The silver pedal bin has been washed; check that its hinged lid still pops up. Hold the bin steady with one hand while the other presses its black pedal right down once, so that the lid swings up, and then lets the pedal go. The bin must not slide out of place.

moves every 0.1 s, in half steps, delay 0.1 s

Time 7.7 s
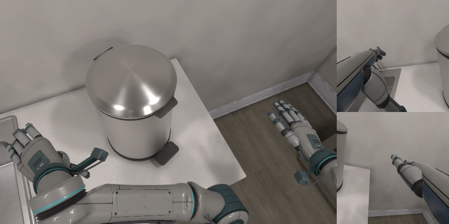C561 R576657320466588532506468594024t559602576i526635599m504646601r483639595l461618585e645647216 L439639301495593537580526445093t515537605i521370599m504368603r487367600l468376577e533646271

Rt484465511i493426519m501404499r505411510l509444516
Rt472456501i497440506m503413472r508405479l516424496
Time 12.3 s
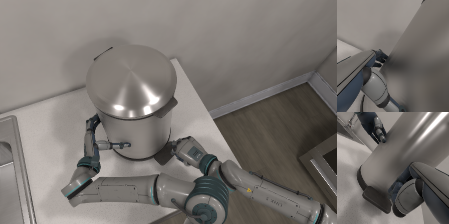C561 R509707326465588531434453559000t521545580i518550619m506536586r491531578l481532571e616664252 L460686338567534566570500429093t515526615i521380608m504379612r488383613l471388591e525647276

R483542514
R490540509
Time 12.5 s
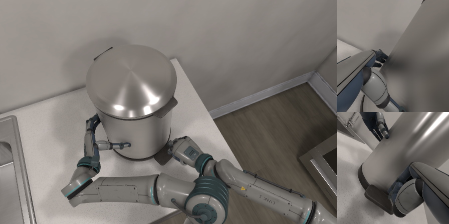C561 R507711327465588531434453559000t521545580i518550619m506536586r491531578l481532571e614665253 L460686338567534566570500429093t515526615i521380608m504379612r488383613l471388591e525648276

R497534505 Li500502501
R500532502
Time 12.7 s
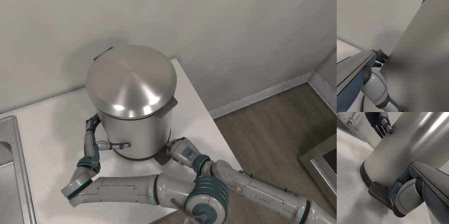C561 R507715328465588531434453558000t521545580i518550619m506536586r491531578l481532571e613667254 L460686338567534566570500429093t515526615i521380608m504379612r488383613l471388591e525648276

R500532502
R500532502
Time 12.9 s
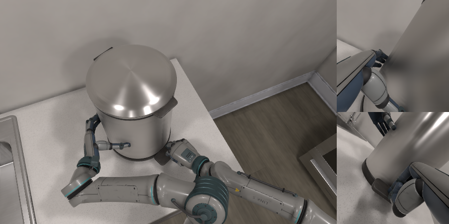C561 R507718328464588532434452558000t521545580i518550619m506536586r491531578l481532571e613669256 L460686338567534566570500429093t515526615i521380608m504379612r488383613l471388591e525647276

R500538502 Li500503502
R499548504 Lt501499501
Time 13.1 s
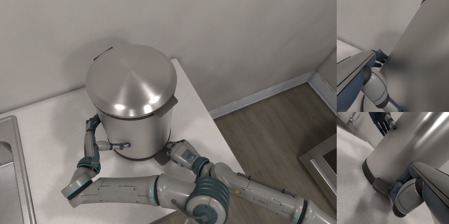C561 R507719328464587532435451558000t521545580i517552620m506536586r491531578l481532571e613670256 L460685338567534566570500429093t515525615i520380608m504379612r488383613l471388591e525647276

R498552507 Lt500498502i501501501
R498554507i501496499 Lt500497501m500500501
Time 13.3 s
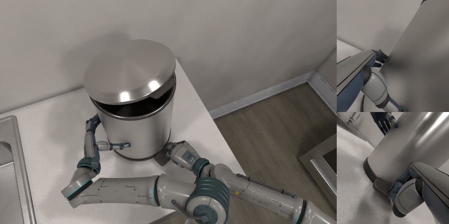C561 R507721327463587533435451558000t521545580i517552620m506536586r491531578l481532571e614672257 L460685337567534566570500429093t515525616i520380608m504379612r488383613l471388591e525647276

R498548507 Li501502501
Ri501495498 Lr500501500
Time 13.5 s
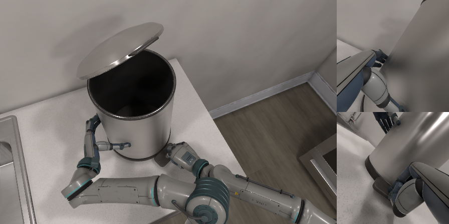C561 R507723328463587533435451558000t521545580i517552620m506536586r491531578l481532571e615674258 L460686337567534566570500429093t515524616i521379608m504379612r488383613l471388591e525648276

Li500503502m500501501r500501501l500501501
Ri501495498
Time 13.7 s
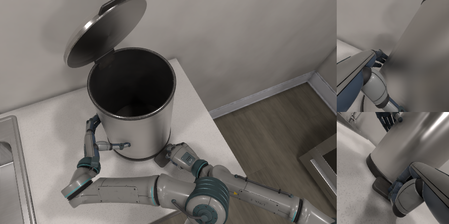C561 R507725328464587532435451558000t521545580i518552620m506536586r491531578l481532571e615676258 L460686338567534566570500429093t515524615i521380608m504379613r488383613l471388591e525648276

Ri501492497
Ri501493498 Lt501496501m500501500r500501500
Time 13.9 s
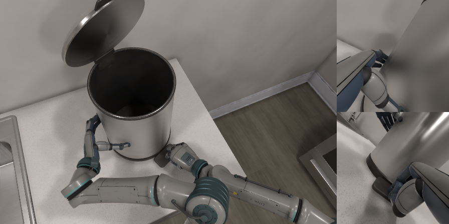C561 R507725328464587532435451558000t521545580i518552620m506536586r491531578l481532571e614676258 L460686338567534566570500429093t514524615i521380608m504380613r488384613l471389591e525648276

R499516502 Lt501497501
R499506504i501492497 Li500502501
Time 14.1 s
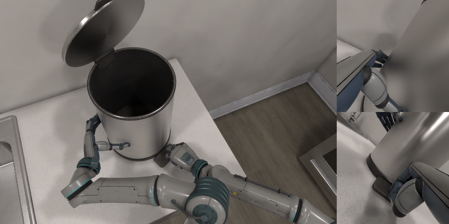C561 R507725328464587532435451558000t521545580i517551620m506536586r491531578l481532571e614676258 L460686338567534566570500429093t515523615i521380609m504380613r488384614l471389592e525648276

R499492504i501494498 Lt501499501
R500476502i501494498
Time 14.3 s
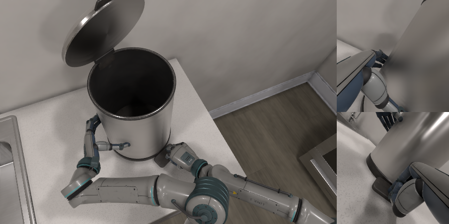C561 R507725328464588532434452558000t521545580i518548619m506536586r491531578l481532571e614675258 L460686338567534566570500429093t515523615i521380609m504380613r488385613l471389592e525647276

R500464500 Li500501500
R500458500i500499499 Lt500499500m500499500
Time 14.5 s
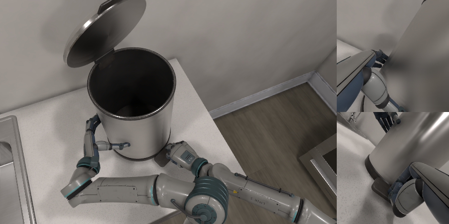C561 R507720328465588532434453558000t521545580i518547618m506536586r491531578l481532571e612670256 L460686338567534566570500428093t515524615i521380608m504380613r488385613l471389592e525647276

R502452500i500499500
R508444492i500501501 Lt501497501i500502501m500500501
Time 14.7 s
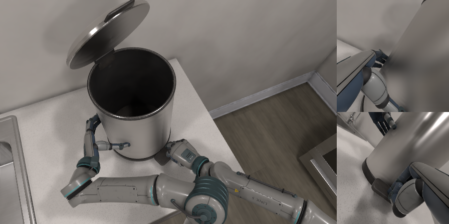C561 R507717328465588531434453558000t521545580i518546618m506536586r491531578l481532571e612668255 L460686338567534566570500428093t515524615i521380608m504380613r488385613l471389592e525647276

R521436483i500502501 Lt501496502
R536432469i500502501
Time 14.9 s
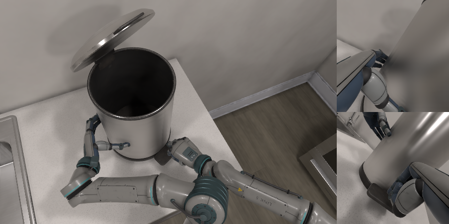C561 R508710327465588532434453558000t521545580i518548619m506536586r491531578l481532571e612663252 L460686338567534566570500428093t515524615i521380608m504380613r488385613l471389592e525647276

R544436461i500502501 Lm500501500
R544452459 Lt501497502i500501501
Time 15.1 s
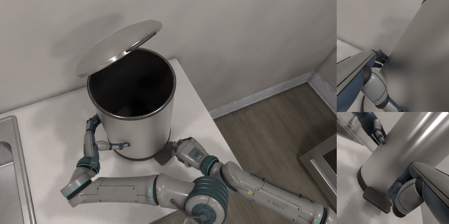C561 R512702323465588532434452559000t521545580i518549619m506536586r491531578l481532571e616659249 L460686338567534566570500428093t515524615i521380608m504380614r488385613l471389592e525647276

R537470464 Lt501498501
R522484480
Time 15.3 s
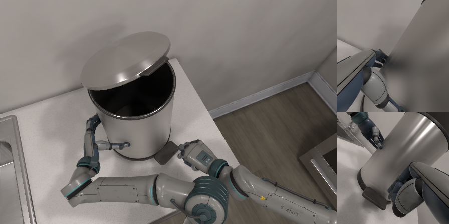C561 R517697318465588532434452558000t521545580i518550619m506536586r491531578l481532571e622656245 L460686338567534566570500428093t515524615i520380608m504380613r488385613l471389592e525647276

Lt501497501
hold
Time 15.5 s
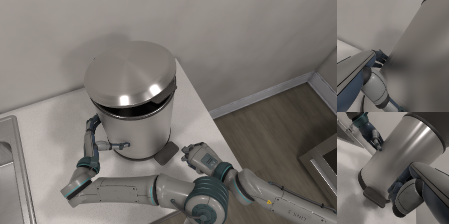C561 R519696317465588532434452558000t521545580i518550619m506536586r491531578l481532571e625654242 L460686338567534566570500428093t515524615i520380608m504380613r488385613l471389592e525647276

Lt501498501
Lt500498501
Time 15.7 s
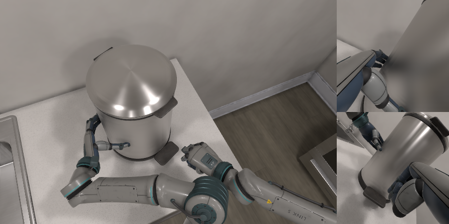C561 R518696317465588532434453558000t521545580i518550619m506536586r491531578l481532571e625655243 L460686338567534566570500428093t515524615i520380608m504380613r488385613l471389592e525647276

hold
R501502504 Lt500499501
hold
Lm500499500
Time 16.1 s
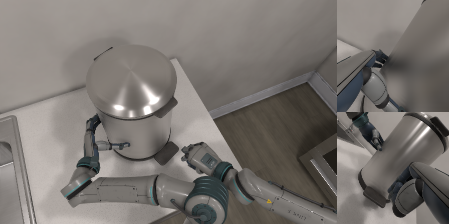C561 R519696317465588531434453558000t521545580i518550619m506536586r491531578l481532571e625655243 L460686338567534566570500428093t515524615i520380608m504380613r488385613l471389592e525647276

R500502502
Lt500497501
Lm500501500
L498500499t500499500i501500500
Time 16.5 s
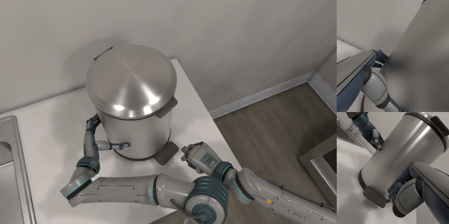C561 R518696317465588531434453559000t521545580i518550619m506536586r491531578l481532571e625655243 L460686338567534566570500428093t515524615i520380608m504379613r488385613l471389592e525647276

L489498490t500501500i500499500m500500499
L472494476t500504499i500497498m500497498r500497498l500498498
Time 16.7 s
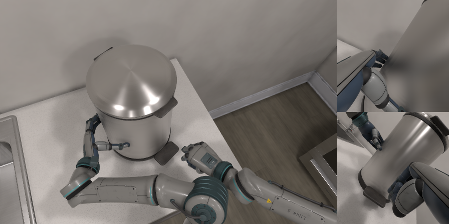C561 R519696317465588531434453559000t521545580i518550619m506536586r491531578l481532571e625655243 L459686337567534566570500428093t515524615i521380608m504380613r488385613l471389592e525647276

L454488455t500512491i500490491m500489491r500486489l497489488
L443484444t500512490i500490491m500488490
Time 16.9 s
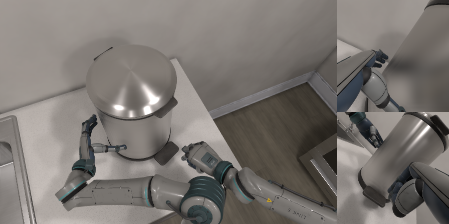C561 R519697317465588531434453559000t521545580i518550619m506536586r491531578l481532571e625655243 L456685334567535566570500428093t515527615i521378607m504378612r488383612l471388590e522646275

L441484442r500491492l498493492
L450488454r500494494l499496494
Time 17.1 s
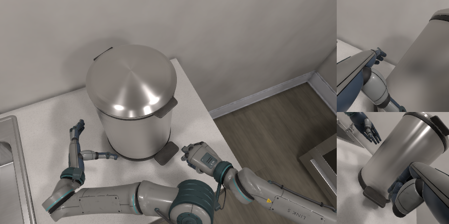C561 R518696317465588531434453558000t521545580i518550619m506536586r491531578l481532571e625655243 L449683328567534566570500429093t515536607i521371600m504369605r488372604l469379581e516643272

L466492469
L481496482
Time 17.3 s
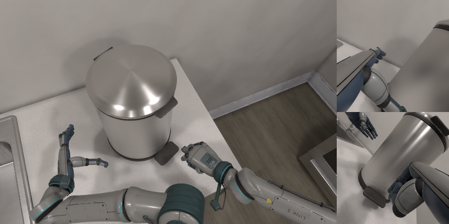C561 R518696317465588531434453559000t521545580i518550619m506536586r491531578l481532571e625655243 L444682323567534566570500429093t515537605i521369599m504367603r487370601l468378579e510641270

hold
hold
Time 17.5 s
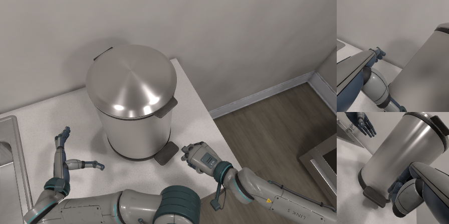C561 R519696317465588531434453559000t521545580i518550619m506536586r491531578l481532571e625655243 L442682321567534566570500429093t515537605i521369599m504367603r487368599l468376577e508640269

hold
L500500500
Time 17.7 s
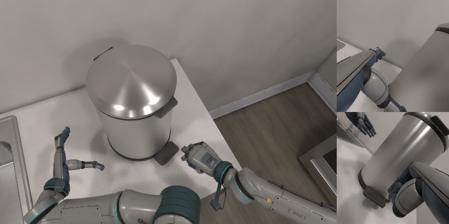C561 R519696317465588531434453559000t521545580i518550619m506536586r491531578l481532571e625655243 L442682321567534566570500429093t515537605i521369599m504367603r487368599l468376577e507640268

hold
hold
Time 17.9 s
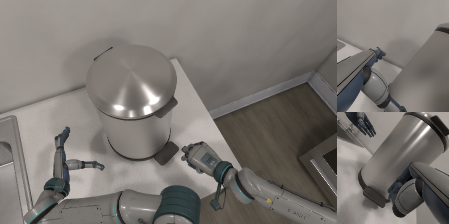C561 R519696317465588531434453559000t521545580i518550619m506536586r491531578l481532571e625655243 L442682321567534566570500429093t515537605i521369599m504367603r487368599l468376577e507640268

hold
hold
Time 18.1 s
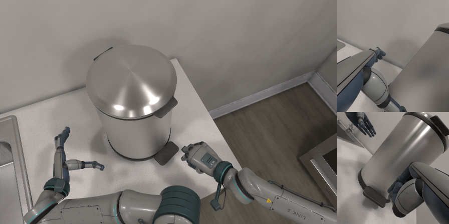C561 R519696317465588531434453559000t521545580i518550619m506536586r491531578l481532571e625655243 L442682321567534566570500429093t515537605i521369599m504367603r487368599l468376577e507640268

hold
hold
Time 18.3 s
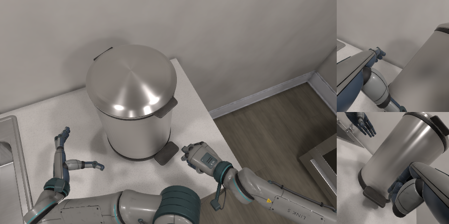C561 R519696317465588531434453559000t521545580i518550619m506536586r491531578l481532571e625655243 L442682321567534566570500429093t515537605i521369599m504367603r487368599l468376577e507640268

done
